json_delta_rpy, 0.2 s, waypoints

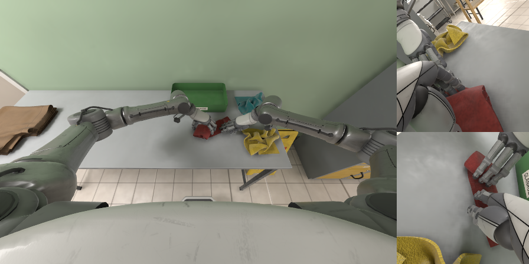R 524 -243 812, -4 -18 -98, 21 96 -19, 40, tips 30 105 101, 29 155 105, 5 168 108, -19 157 106. L 541 -27 822, -1 -6 -100, 19 98 -6, 93, tips 10 3 134, 25 -105 135, 7 -105 135, -12 -106 132. Base. Head 0 57. Camera 125 -2 1454, 54 0 -84, 0 -100 0

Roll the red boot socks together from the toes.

{"right": {"position": {"x": -0.3, "y": -0.2, "z": -0.9}, "rotation": {"roll": 0.1, "pitch": 0.0, "yaw": 0.4}, "grip": 0.37, "thumb": {"thumb_x": -0.2, "thumb_y": -0.8, "thumb_z": 0.7}, "index": {"index_x": -0.1, "index_y": -0.6, "index_z": 0.9}, "middle": {"middle_x": -0.6, "middle_y": -2.1, "middle_z": 1.7}, "ring": {"ring_x": 0.0, "ring_y": 0.0, "ring_z": 0.1}}, "left": {"position": {"x": -0.1, "y": -0.2, "z": -0.6}, "rotation": {"roll": -0.2, "pitch": 0.1, "yaw": -0.1}, "thumb": {"thumb_x": 0.5, "thumb_y": 0.0, "thumb_z": 0.1}, "index": {"index_x": 0.0, "index_y": -0.2, "index_z": 0.0}, "middle": {"middle_x": -0.3, "middle_y": -0.3, "middle_z": 0.0}, "ring": {"ring_x": 0.0, "ring_y": -0.2, "ring_z": 0.0}}, "base": {"forward": 0.0, "left": -0.3, "turn_left": 0.0}, "head": {"pan": 0.1, "tilt": 0.0}}
